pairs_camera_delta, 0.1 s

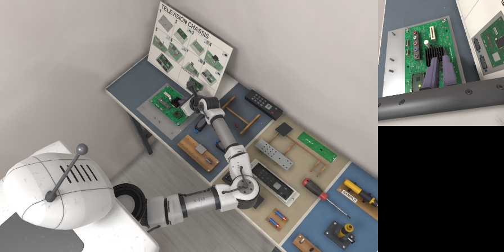R -28 -108 1483, -47 -14 87, 71 -65 28, 8. Base. Camera 1282, -10 -48 -87

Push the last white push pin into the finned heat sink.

position x=+0 y=-1 z=-3 rotation rx=+0.1 ry=-0.2 rz=+0.1 grip=+15 | base forward=+0 left=+0 turn_left=+0.0
